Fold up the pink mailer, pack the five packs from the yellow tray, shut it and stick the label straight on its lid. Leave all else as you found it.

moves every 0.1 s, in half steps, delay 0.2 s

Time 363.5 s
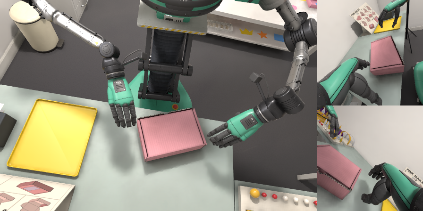C565 R492660313513591460528458414060t515509625i521585626m504584625r488585622l472587610e407609398 L574660304490598514582500558096t515512623i521395625m504394625r487393622l472395602e643620381

Re518544532
Re522546535
Re527550537
R501502502e532554539
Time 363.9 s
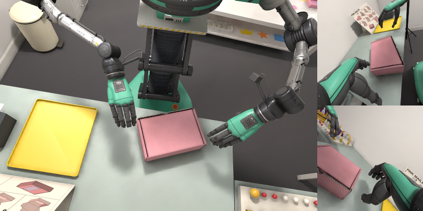C565 R492660313513591460528458414060t515509625i521585626m504584625r488585622l472587610e410617404 L574660304490598514582500558096t515512623i521395625m504394625r487393622l472395602e643620381

Re539556541
Re546558542
Re552558542
Re553550538
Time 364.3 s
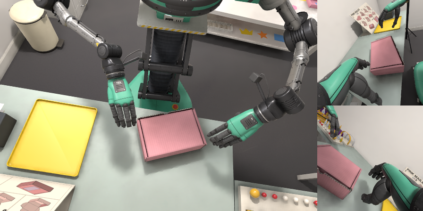C565 R492660313513591460528458414060t515509625i521585626m504584625r488585622l472587610e416628412 L574660304490598514582500558096t515512623i521395625m504394625r487393622l472395602e643620381

Re534530523
hold
hold
R500500500
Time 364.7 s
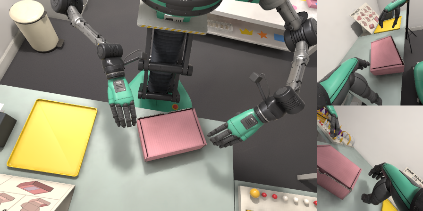C565 R492660313513590459528457414060t515509625i521585626m504584625r488585622l472587610e425637419 L574660304490598514582500558096t515512623i521395625m504394625r487393622l472395602e643620381

Rt500498500i500503500m500495499r500499500
Rt500491501i498510501m501482490r500484495l501492500
Rt500484500i496517500m502463469r501462477l504468494
Rt500482498i495517497m502467460r502459458l507453473
Rt500487497i496510497m502481462r502474455l505463454
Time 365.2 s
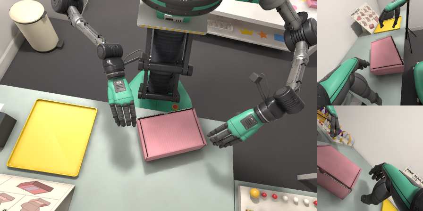C565 R492660313513590459528457414063t515504625i520592627m504571619r488574619l473581610e426638419 L574660304490598514582500558096t515512623i521395625m504394625r487393622l472395602e643620381

Rt500493498m501495479l502484461
hold
Rm500500497l500502494
Rr500500498l500501497
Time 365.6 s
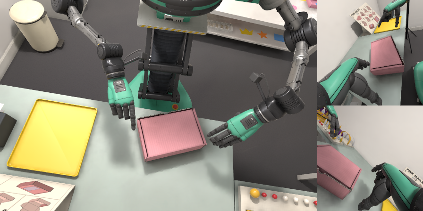C565 R492660313513590459528457414071t515488623i515605623m506544576r490540571l478537565e426638419 L574660304490598514582500558096t515512623i521395625m504394625r487393622l472395602e643620381

Rl500501497
Rr500500498l501500498
Rr500500498
hold
hold
Rr500501499
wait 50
R476500511496502501500t500510502i500489502 L504510505492498501500t500496501i500505501m500505500r500505500l500503502
R447500524492506501500t500516502i500483502 L506524511484494504500t500490501i500510501m500510500r500510500l500507504
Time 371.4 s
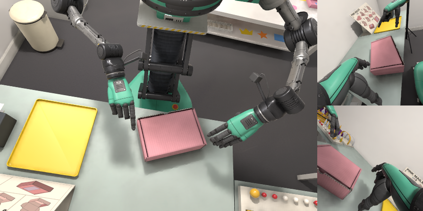C565 R492660313513590459528457414072t515487623i515605623m506544574r490540566l479539560e426638419 L574660304490598514582500558096t515512623i521395625m504394625r487393622l472395602e643620381

R415502541487512499500t500516501i500483501 L508534516480492503500t500489501i500511500m500512500r500512500l500509505
R393502551482516498500t500512500i500488500 L509536518478492504500t500487500i500507499m500512500r500512500l501509504
R383504557480518499500t500510500i500488500 L511538517476492505500t500488500i500508499m500512500r500512500l501510504e525476548
R378504557480520499500t500513500i500488500 L510540515477492507500t500487500i500511500m500512500r500512500l500509502
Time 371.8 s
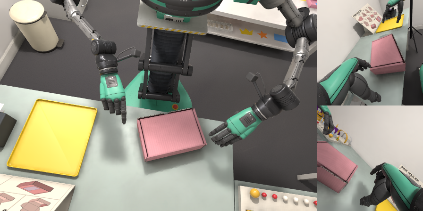C565 R482660317511588454524453415050t515502625i515589625m506544574r490540566l479539560e422632429 L575664306488599505579507560084t515503624i521406626m504403625r487402622l472402606e646619387

R376504556480520499500t500506500i500496500 L504546509479494506500t500487500i500512500m500512500r500512500l500511501
R374506556480520499500t501520497i502483497m500500498r500500498l500501498 L496550501484496508500t500488500i500512500m500512500r500512500l500512500
R374506556480520499500t500501500i500498500m500499500r501500500l500501500 L491548493488496509500t500490500i500511500m500511500r500511500l500511500
R374506556480522499500t500502500m500500501r501500500 L486542486492498507500t500497500i500503500m500501500r500505500l500506500
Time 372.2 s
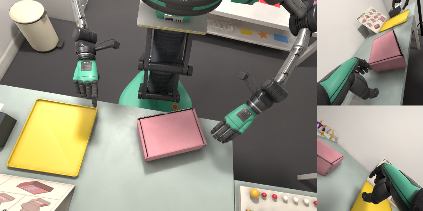C565 R458660328506581441513441420030t515515625i515576625m506544574r490540566l479539560e428621455 L577672308484598489576520562055t515488624i521418625m504418625r488418622l473415609e650616395

R374506556480522499500m500500501r500500501l500500501 L486526480t501482496i499510498m500504499r500503500l500504500
R373506554480520497500 L484512474499500503500t500499500i500502500m500502500
R373506548478518498500 L485502471500498500500t501492498i500506499m500504499l500501500
R374510541478518500500 L483500472500498500500t502481494i500512497m500508498
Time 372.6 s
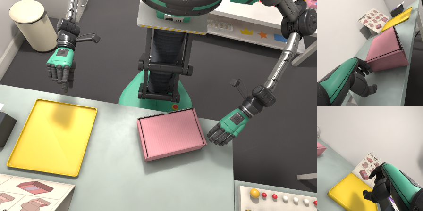C565 R432660339498572431502431428024t515520624i515574625m506543574r491540566l479540560e441617468 L574681305479596482574527562036t515477624i521428625m504425625r488427622l472425609e646622396

R376518523478514500500 L485498471t500504501i500498500m500500501
R380524505480510499500 L485498471500498500500m500498501
R384530486481506501500 L485498471500496500500i500491502
R388534476482504503500 L483500472i500495501
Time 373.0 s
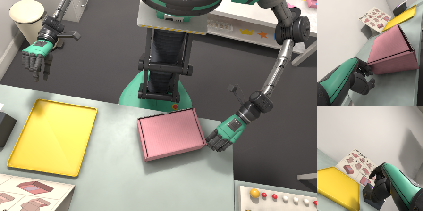C565 R407662347490561421494421440024t515520624i515574625m506543574r490540566l479539560e445621468 L571681300479596482573527563012t516462621i521438623m504433624r488428622l472426609e642627392

R392534470482502503500 L483500472
R399534470482502503500 L488498475499498498500
R416528476486502503500 L506490493501498497500
R438522483490502502500 L521480511503500497500
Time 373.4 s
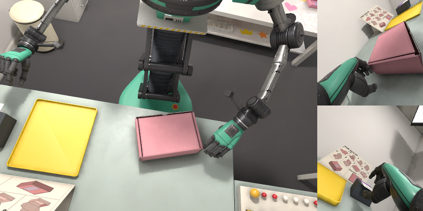C565 R384668343488549414493413451024t515520624i515574625m506543574r490540566l479539560e436630453 L567681294479596482572527564034t515477624i521429625m504429625r488428622l472426609e638631388

R467510493 L525470516507506495500i500501500
L516466509512514493500i500501500
R498500501 L506460498516520492500
L499460492519524493500
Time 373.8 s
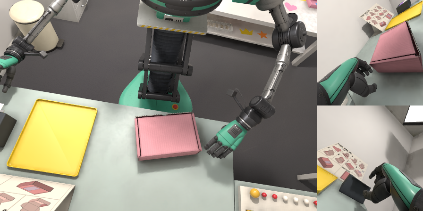C565 R370672339488541410494409459024t515520624i515574625m506543574r490540566l479539560e429635439 L570678294482597485573524564034t515477624i521428625m504429625r488428622l472426609e640628388

L494458489519526493500
L493458492519526493500
L493456492519526493500
L495458491519524493500
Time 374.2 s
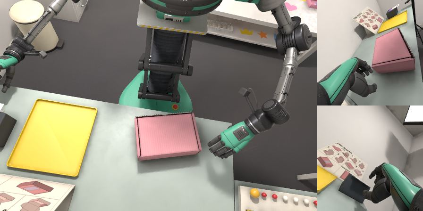C565 R370673339487542410494409459024t515520624i515574625m506543574r490540566l479539560e429634439 L571670294486599499583513554034t515478624i521429625m504429625r488428622l472426609e638626379

L495464491515520494500
L496474495513516495500
L497484499507510497500
hold
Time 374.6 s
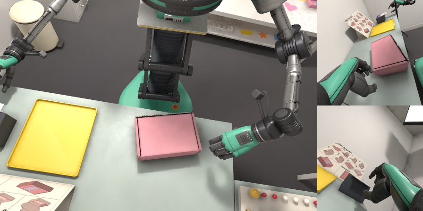C565 R370673339487542410494409459024t515520624i515574625m506543574r490540566l479539560e429634439 L570662293492599513592503540034t515478624i521429625m504429625r488428622l472426609e633623368

hold
L500500500
R499500498
R497500482
R495500463
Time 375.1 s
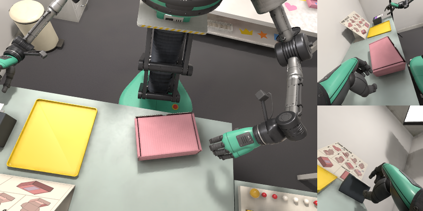C565 R370673339487542410494409459024t515520624i515574625m506543574r490540566l479539560e429634439 L569660293494598516593500536034t515478624i521429625m504429625r488428622l472426609e631623365

R492498452
R492498450
R493498453
R494500462
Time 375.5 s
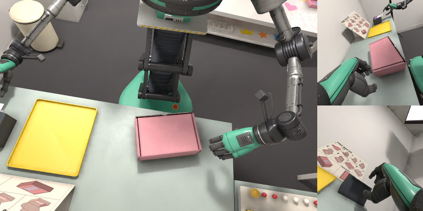C565 R369673333487542410494409459024t515520624i515574625m506543574r490540566l479539560e428635434 L569660292494598516593500536034t515478624i521429625m504429625r488428622l472426609e631623365

R498500477
hold
hold
hold
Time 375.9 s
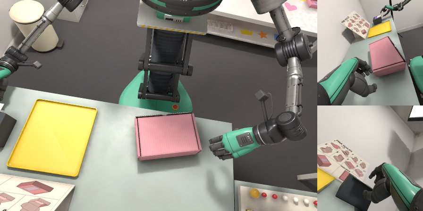C565 R368673325487542410494409459024t515520624i515574625m506543574r490540566l479539560e426636427 L569660292494598516593500536034t515478624i521429625m504429625r488428622l472426609e631623365

Rt500503500i500498500
Rt500505500i500495500
hold
Rt500504500i500495500
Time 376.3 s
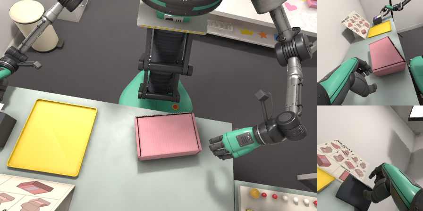C565 R368673325487542410494409458022t515521624i515573625m506543574r490540566l479539560e426636427 L569660292494598516593500536034t515478624i521429625m504429625r488428622l472426609e631623365

Rt500504500i500495500
Ri500495500
Rt500504500i500495500
Rt500504500i500495500
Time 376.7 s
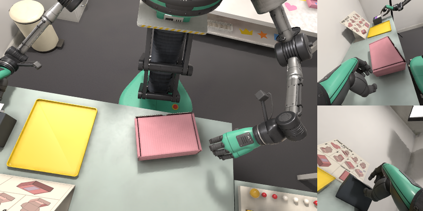C565 R368673325487542410494409458014t515526624i515567625m506543574r490540566l479539560e426636427 L569660292494598516593500536034t515478624i521429625m504429625r488428622l472426609e631623365

Rt500504500i500495500
Rt499504500i500495500
Rt499504500i500495500
Rt500504500i501495500
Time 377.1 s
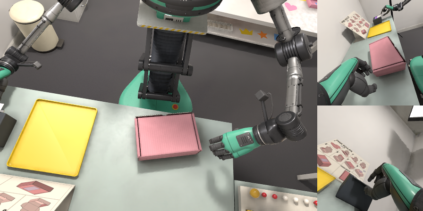C565 R368673325487542410494409458006t516531624i516561626m506543574r490540566l479539560e426636427 L569660292494598516593500536034t515478624i521429625m504429625r488428622l472426609e631623365

Rt500504500i501494500
Rt500504500i501494500
Rt500504500i500495500
Rt500504500i500496499
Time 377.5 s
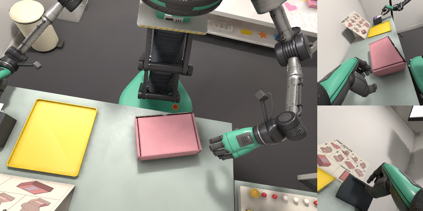C565 R368673325487542410494409458000t515536624i516555626m506543574r490540566l479539560e426636427 L569660292494598516593500536034t515478624i521429625m504429625r488428622l472426609e631623365

Rt500505500
Rt500502499i500498499
Rt501506497i501494498m500500499r500500499l500500499
Rt501511496i502490497m500500497r500500497l500500497
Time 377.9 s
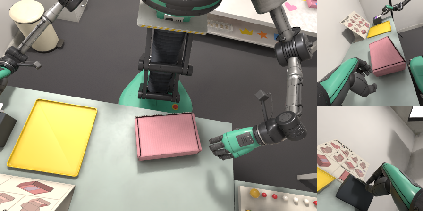C565 R368673325487542410494409459000t515537625i517551626m506543574r490540566l479539560e426636427 L569660292494598516593500536034t515478624i521429625m504429625r488428622l472426609e631623365

Rt501514495i502489496l501500497
R501498502m500500497r500500497
Rm500500497r500500497l501501498
R500490500m500500497l501500498
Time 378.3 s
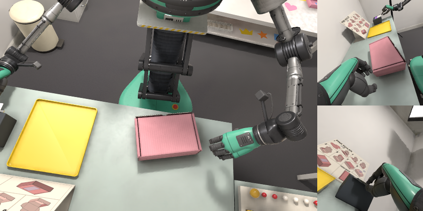C565 R368672325487542410494409459000t515538624i517550625m506543571r490540563l479540557e426636427 L569660292494598516593500536034t515478624i521429625m504429625r488428622l472426609e631623365

R501478497m500500497r500500497l500500498
R500466496m500500497r500500497l500500498
R500462496m500500497l500500498
R500456494t502511497m500500497r500501497l500501498
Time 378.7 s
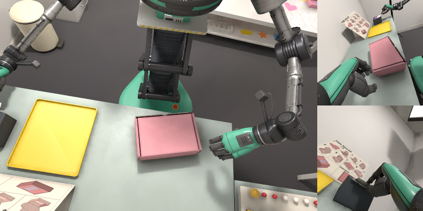C565 R368670324487542410494409459000t515539624i517550625m506544568r490540560l479540555e426636429 L569660292494598516593500536034t515478624i521429625m504429625r488428622l472426609e631623365

R500450494
R499444492t502510497m500501498l500501498
R499442492
R500444494r499501499l500501499
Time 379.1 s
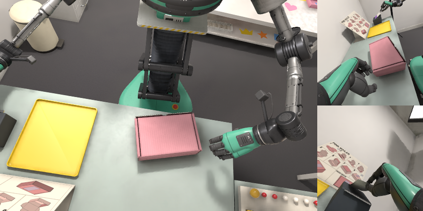C565 R368660323487542410494409458000t515540624i517550625m506544564r490541557l479541552e425633433 L569660292494598516593500536034t515478624i521429625m504429625r488428622l472426609e631623365

R500452496
R501472497
R499490498m500501499r500502499
hold
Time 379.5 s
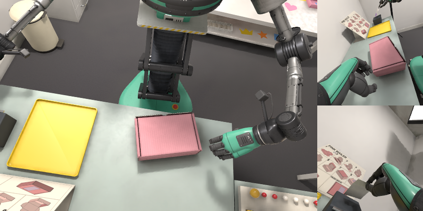C565 R368650322487542410494409458000t515540624i517550625m506545563r490542556l478542551e423629436 L569660292494598516593500536034t515478624i521429625m504429625r488428622l472426609e631623365

R500500500
hold
Re489484504
R500498500e474466505
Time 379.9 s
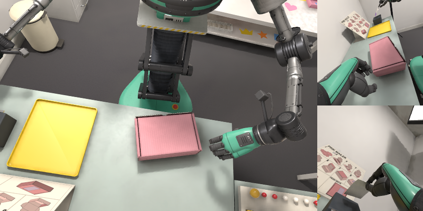C565 R367650322487542410494409458000t515540624i517550625m506545562r490543556l478542551e422629437 L569660292494598516593500536034t515478624i521429625m504429625r488428622l472426609e631623365

Re468456506
Re467454502
Re467452498
R502498499e467448493
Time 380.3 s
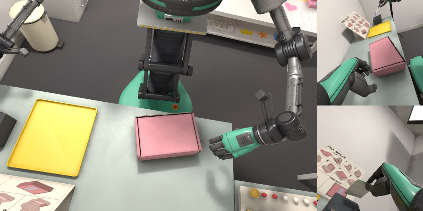C565 R367650322487542410494409458000t515540624i517550625m506546562r490543556l478542551e419623438 L569660292494598516593500536034t515478624i521429625m504429625r488428622l472426609e631623365

Re468446489
Re468446482
R499500498e467444476
Re470444471
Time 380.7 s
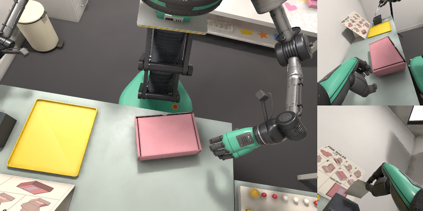C565 R368650322487542410494409458000t515540624i517550625m506546562r490543556l478542551e412613437 L569660292494598516593500536034t515478624i521429625m504429625r488428622l472426609e631622365

R506500498e473450469
R526498496500498500500e492480497
R553498493501496497500e516522530
R584492490500496496500e527536550
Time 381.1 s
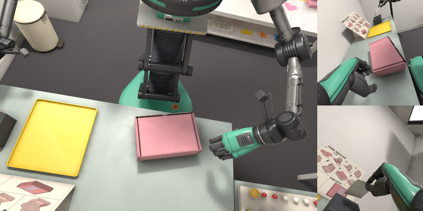C565 R368650322487542410494409458000t515540624i517550625m506546562r490543556l478542551e406602432 L569660292494598516593500536034t515478624i521429625m504429625r488428622l472426609e631623365

R608490487500494494500
R622492484500494494500t503510496
R628490482500494494500
R628490482499492492500e526534524
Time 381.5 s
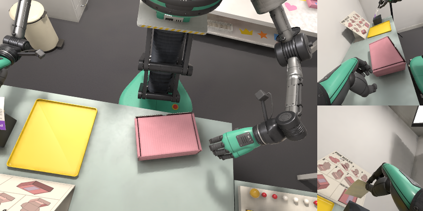C565 R387649319491543410492410458000t515540624i517550625m506546562r490543556l478542551e410606439 L569660293494598516593500536034t515478624i521429625m504429625r488428622l472426609e631623365

R628490484499492492500e525534516
R628492484500492494500
R628492484500492494500
R626494482499492492500
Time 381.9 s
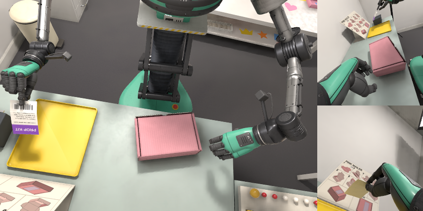C565 R413646315497543410490410458000t515539624i517550625m506546562r490543556l478542551e416614444 L569660292494598516593500536034t515478624i521429625m504429625r488428622l472426609e631623365

R626492482499492492500e551566500
R628492482502492493500e561568496
R628492484502492493500e573572494
R627494486500494494500e586572491
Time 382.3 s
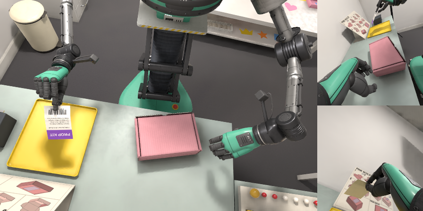C565 R439645311504542409487410458000t515539624i517550625m506546562r490543556l478542551e426627446 L569660292494598516593500536034t515478624i521429625m504429625r488428622l472426609e631623365

R626498489500494494500
R627502491500494496500
R626506493500494496500
R625510496e583532488
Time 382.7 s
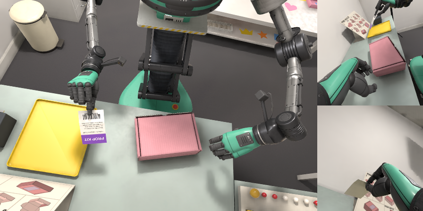C565 R465643308509542410485411457000t515539624i517550625m506546562r490543556l478542551e444642444 L569660292494598516593500536034t515478624i521429625m504429625r488428622l472426609e631623365

R623512498e556522483
R621514503e535516478
R619516504e526516473
R617516505e518516463
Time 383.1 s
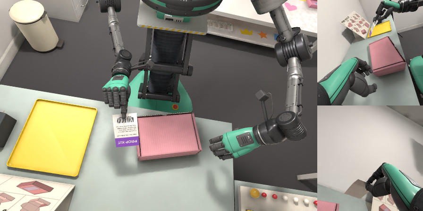C565 R491645307511542410484411457000t515539624i517550625m506546562r490543556l478542551e461649442 L569660292494598516593500536034t515478624i521429625m504429625r488428622l472426609e631623365

R613516504e509518452
R591512504e501514452
R565510503e500512461
R532504501e500506478
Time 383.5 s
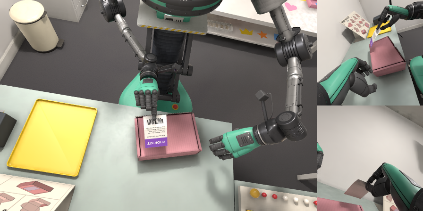C565 R515648308511542410484411457000t515539624i517550625m506546562r490543556l478542551e466653434 L569660292494598516593500536034t515478624i521429625m504429625r488428622l472426609e631623365

R511502500
hold
hold
R499516498t504511497
R499534496
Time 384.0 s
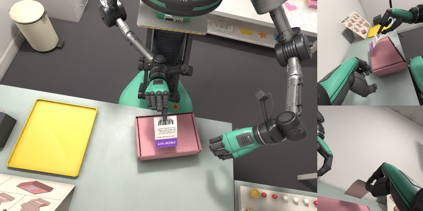C565 R521649308511542410484411457000t515539624i517550625m506546562r490543556l478542551e466654429 L569660292494598516593500536034t515478624i521429625m504429625r488428622l472426609e631623365

R500542496502500499500
R500540500
R499536509504498500500
R497532516509500501500
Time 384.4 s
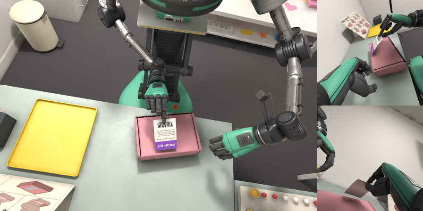C565 R521654307511542410484411456000t516540624i517550625m506546562r490543556l478542551e465654427 L569660292494598516593500536034t515478624i521429625m504429625r488428622l472426609e631623365

R497526516511500502500
R499522515511500502500
R499520513511500502500
R499518509511500500500
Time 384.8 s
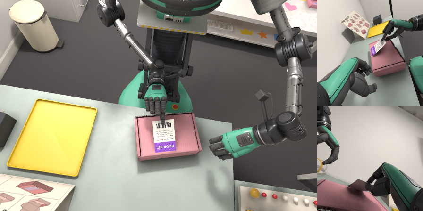C565 R521661310512547412485414452000t516540624i517550625m506546562r490543556l478542551e464654429 L569660292494598516593500536034t515478624i521429625m504429625r488428622l472426609e631623365

R498516507509500501500e498498507
R498512507509500501500e492498501
R498506505507500502500e494498500
R499502503
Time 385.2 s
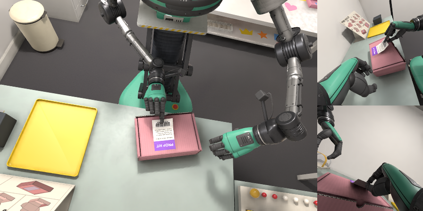C565 R520666312511553416486417446000t516540624i517550625m506546562r490543556l478542551e465653432 L569660292494598516593500536034t515478624i521429625m504429625r488428622l472426609e631623365

hold
hold
L477502500497500499500
L449504502494502496500
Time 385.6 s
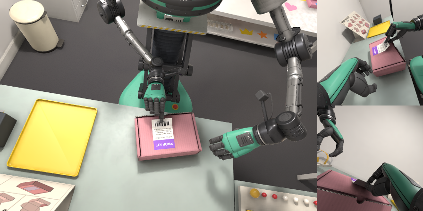C565 R520667313511556418486419443000t516540624i517550625m506546562r490543556l478542551e464653432 L569660292494598516593500536034t515478624i521429625m504429625r488428622l472426609e631623365

L424506503490504495500
L412508503488504496500
L401508505488504496500
L400508508488504496500
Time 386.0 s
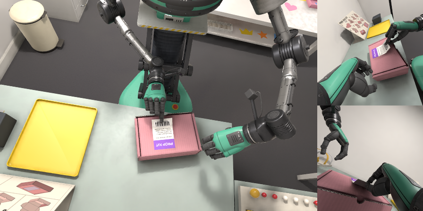C565 R520667313511556418486419443000t516540624i517550625m506546562r490543556l478542551e464653432 L561661293496599513594499535034t515478624i521429625m504429625r488428622l472426609e628624363

L401510505488504496500
L406512506488504496500
L418518503490502497500
L432526502493502498500
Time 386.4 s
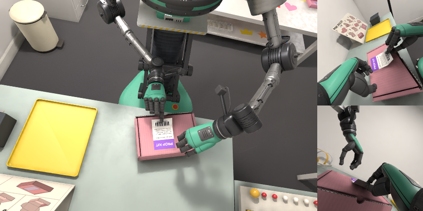C565 R520667313511556418486419443000t516540624i517550625m506546562r490543556l478542551e464653432 L541663294499600505595499532034t515478624i521429625m504429625r488428622l472426609e619628359

L452532499
L470532501
L487530500
L496524501
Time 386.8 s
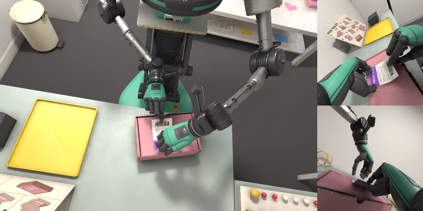C565 R520667313511556418486419443000t516540624i517550625m506546562r490543556l478542551e464653432 L526668294501600500595499530034t515478624i521429625m504429625r488428622l472426609e610631356

L502514499
hold
hold
Rt502505498i501495498
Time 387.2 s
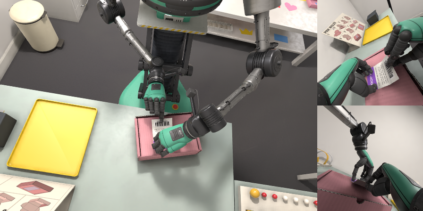C565 R520667313511556418486419443000t516540624i517550625m506546562r490543556l478542551e464653432 L525672294500600500595500530034t515478624i521429625m504429625r488428622l472426609e608632356

Rt499500500i500501500
Rt500499500
Rt500498500i500501500 Li500499500
Rt500497500i499502500 Lm500500501
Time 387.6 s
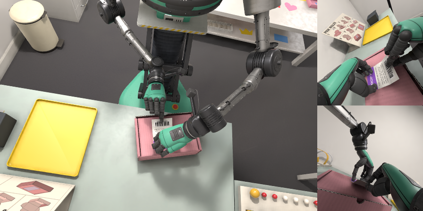C565 R520667313511556418486419443000t516539624i517551625m506546562r490543556l478542551e464653432 L525672294500600499595500530034t515478624i521429625m504429625r488428622l472426609e608632356

Rt500497500i499503500 Lt499500500
Rt500491500i498510500m500500502r500498504l501498502
Rt500485500i499514500m500497505l500499503
Rt500485499m500498508r500498507l501498506
